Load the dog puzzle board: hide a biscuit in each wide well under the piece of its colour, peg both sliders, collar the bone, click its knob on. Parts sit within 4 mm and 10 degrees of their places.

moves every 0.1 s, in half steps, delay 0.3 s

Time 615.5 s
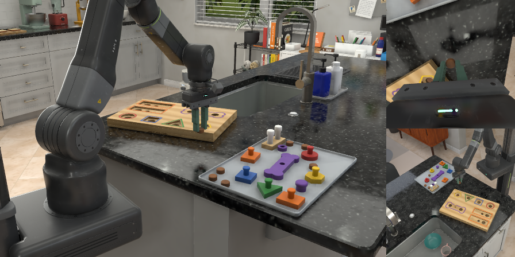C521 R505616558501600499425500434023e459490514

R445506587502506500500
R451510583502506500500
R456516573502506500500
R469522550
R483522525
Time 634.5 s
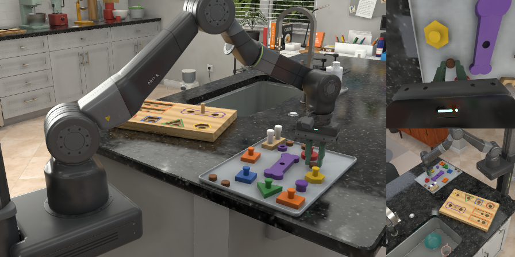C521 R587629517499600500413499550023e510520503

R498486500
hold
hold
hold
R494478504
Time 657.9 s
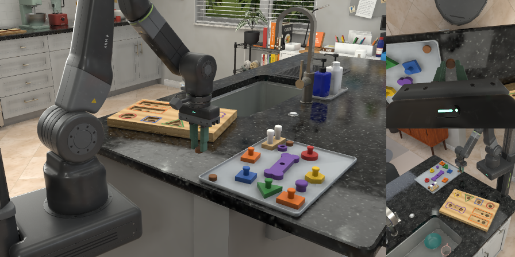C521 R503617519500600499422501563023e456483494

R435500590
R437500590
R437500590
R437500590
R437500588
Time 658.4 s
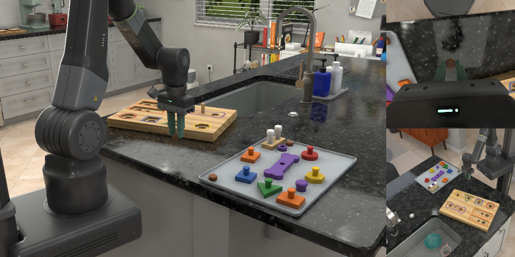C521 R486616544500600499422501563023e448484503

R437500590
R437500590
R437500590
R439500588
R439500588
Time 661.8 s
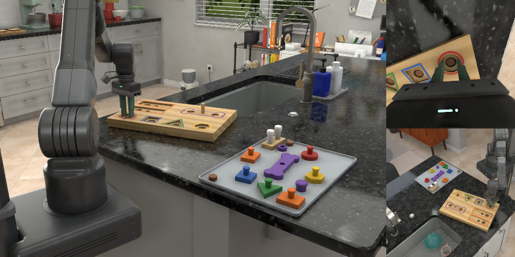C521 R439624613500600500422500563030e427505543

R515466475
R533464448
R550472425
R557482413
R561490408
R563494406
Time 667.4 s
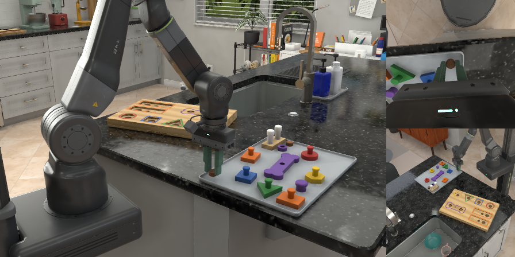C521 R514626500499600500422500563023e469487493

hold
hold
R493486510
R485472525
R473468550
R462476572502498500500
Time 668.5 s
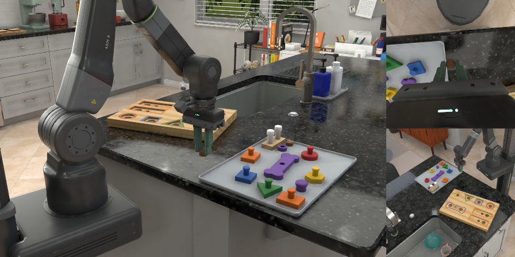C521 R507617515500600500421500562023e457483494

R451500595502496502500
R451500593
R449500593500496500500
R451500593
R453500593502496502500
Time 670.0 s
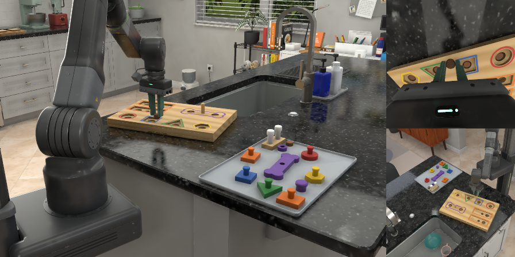C521 R467616594500600499416500555023e440496530

R453502591
R455506589500496500500
R457512583
R460516572502498500500
R475520547
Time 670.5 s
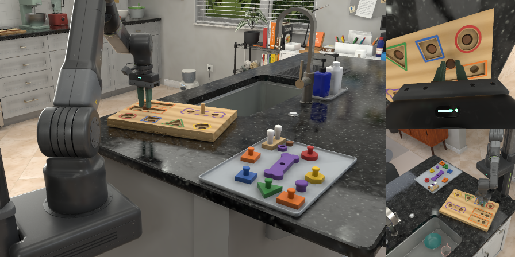C521 R454617620500600500415500552023e434507545

R485520525
R494512508
hold
hold
hold
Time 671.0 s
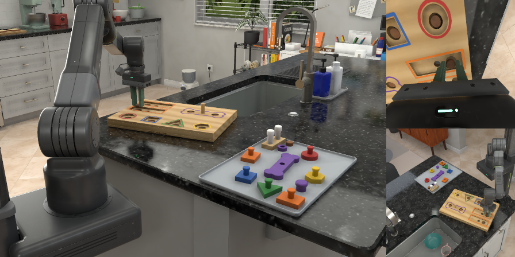C521 R445622637500600500414501551023e430519556

hold
hold
R502496496
hold
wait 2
R500504496
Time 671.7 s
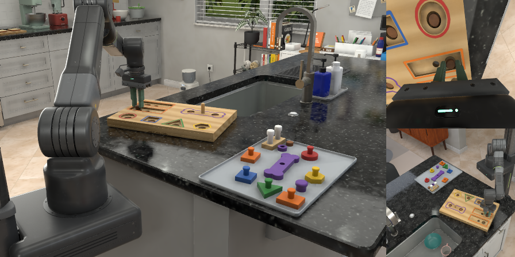C521 R445623637500600500414500551023e430520557

R500508494
R500510496
R500510496
R500508496
R500504496500498500510
R500500498500498500507
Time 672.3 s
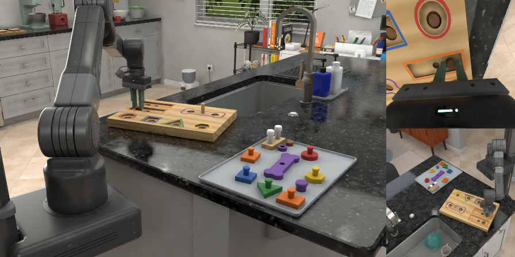C521 R445624636500600500414500551023e430520557

hold
hold
hold
hold
hold
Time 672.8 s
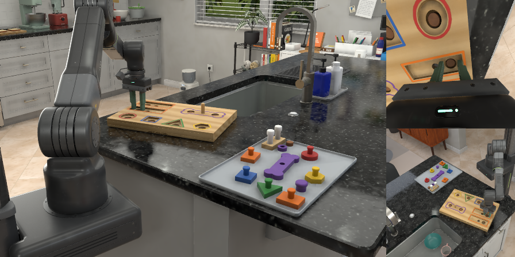C521 R446626636500600500413500550033e430521558

hold
R502478496
R508456494
R529446480500502500500
R552448467
R574460456500502500500
R585474449500504500500
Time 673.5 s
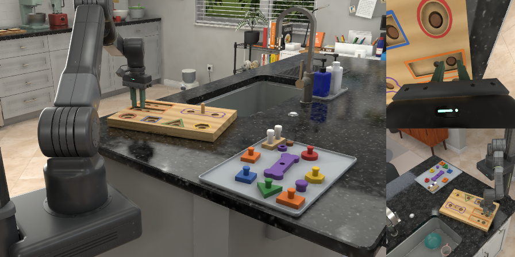C521 R446621636500600500413500550030e430518556

R591484447500504500500
R591490445
R591494445500502500500
R591498445500504500500
R593498445500504500500
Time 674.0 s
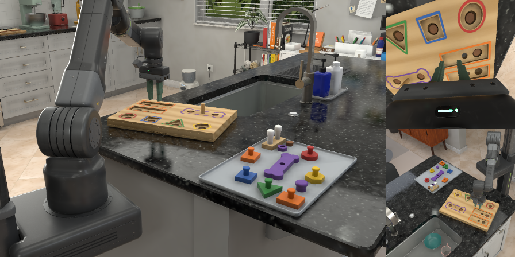C521 R466612625500600500415500552030e440510547

R593498447500504500500
R591498445
R591498445500502498500
R593498445500504498500
R593498445
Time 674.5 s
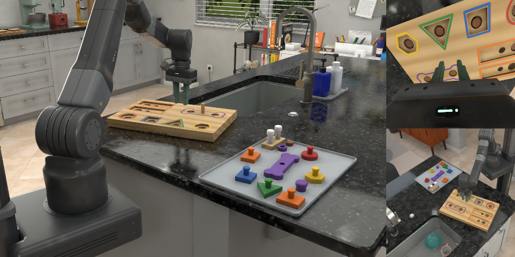C521 R492612610499600500416499555030e453506540

R591498445500504500500
R591498447
R591498447500502498500
R591498445500504498500
R591498445
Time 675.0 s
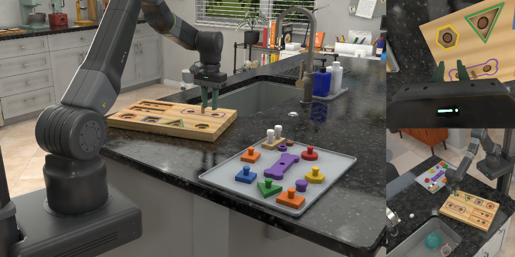C521 R518612595499600500418499557030e466506535

R593498447500504500500
R591500447
R591500445500502498500
R591500445500504498500
R591502447
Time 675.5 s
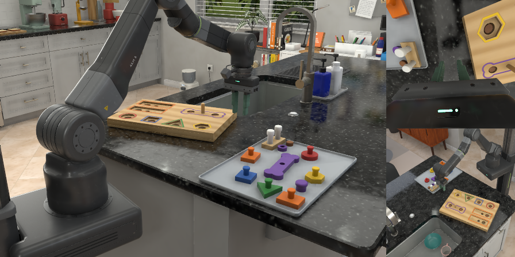C521 R543612581499600500420499560030e479509529

R589506449500502500500
R583510451500504500500
R566518460
R544526471
R521532485
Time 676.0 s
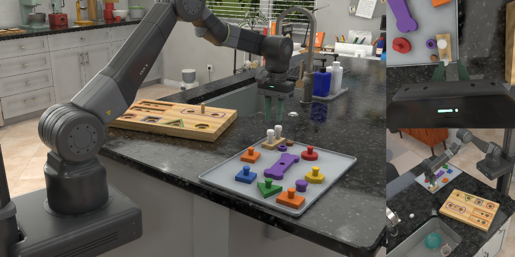C521 R569613566500600500421500562030e494517525

R506538494
R498538500
R498534500
R498518500
hold
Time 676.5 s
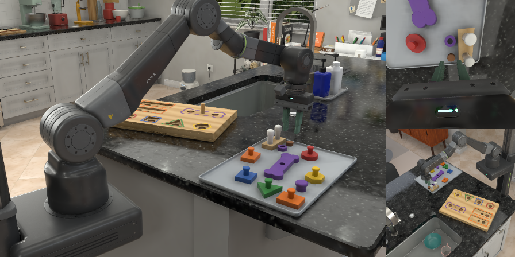C521 R580621559499600500422499563030e503525523

hold
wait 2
R496500500
hold
R496498500
hold
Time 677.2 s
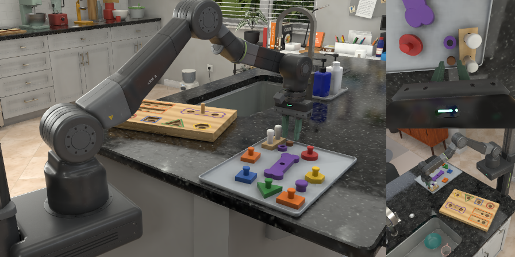C521 R580626559500600500422500563030e504527524

hold
hold
R500504500
R500510500
R498516498
R498516498
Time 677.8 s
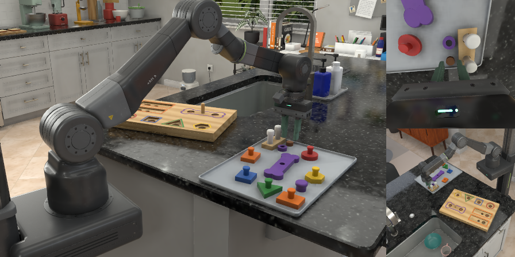C521 R579626560500600500422500563030e504527524

R498512498
R500512500
R500512500498500500490
hold
hold
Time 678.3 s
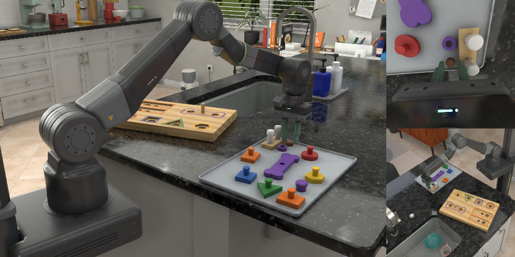C521 R579628560500600500422499563030e504528525

R498512498
R498510498
R498504498
R498494498
R498482498
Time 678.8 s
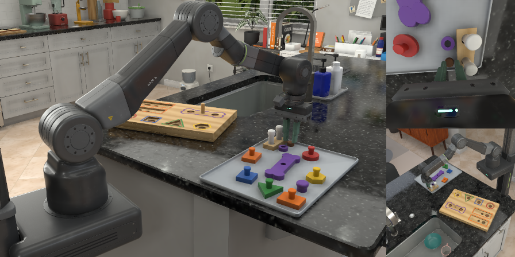C521 R580628560499600500422499563020e505529525

R496472498
R496474498
R498486498
R500494498
hold
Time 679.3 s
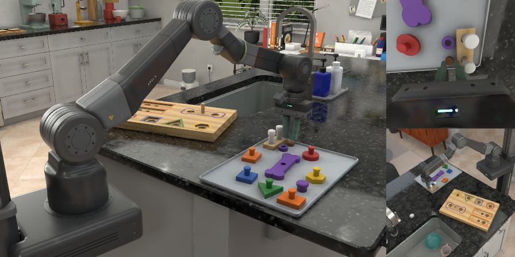C521 R580625560499600500422500563020e504527525

hold
hold
R498480500500496500509
R498462500500490500500
R498462498502478500500
R498472498502470500500
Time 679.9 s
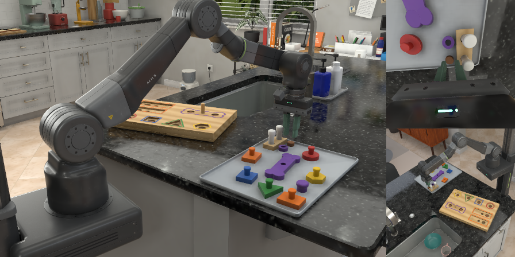C521 R580624560500600500422500563020e503526524

R498482498500468500500
R498490500500468500500
R498496500500468498500
R500500500500468498500
R498504500500468500500
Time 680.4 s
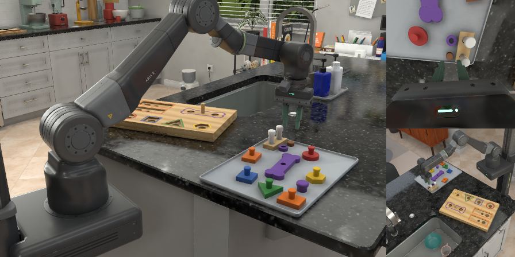C521 R579616560499600500411499545029e502523523

R498510498500468500500
R498522498500468500500
R498536498500472500500
R498540498500482500500
R498534498500490500500
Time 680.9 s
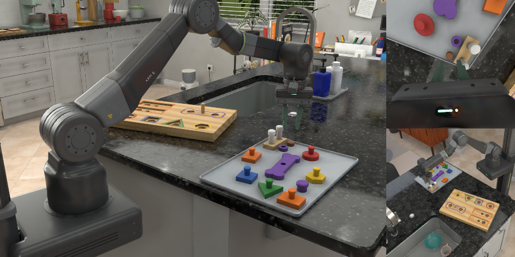C521 R580617560500600500401500516029e502523523

R498518500
R498508500
hold
hold
R502512498
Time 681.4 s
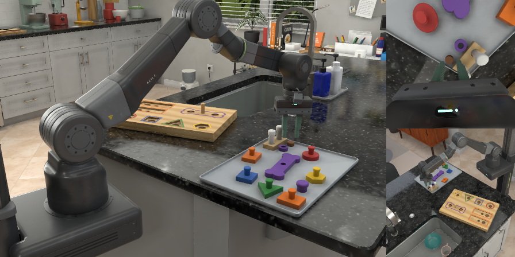C521 R579624560500600500400500500029e503526524

R504514496
R502520498
R500526500
R498534500
R498540500
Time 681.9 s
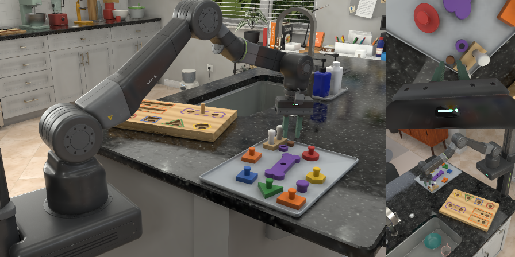C521 R580625559499600501400499500029e504527524

R498544500
R498546502496502496491
hold
hold
R502504504500500500510
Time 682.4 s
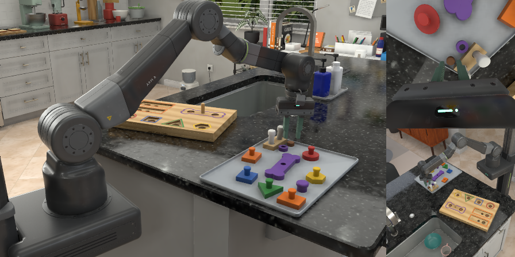C521 R580625559498600502400498499029e505528524

hold
R504504500498502494509
hold
hold
hold
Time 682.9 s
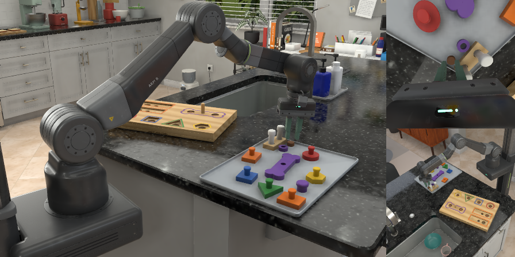C521 R581626560496600502400496499020e506529524

R498498500500500500500
hold
hold
hold
hold
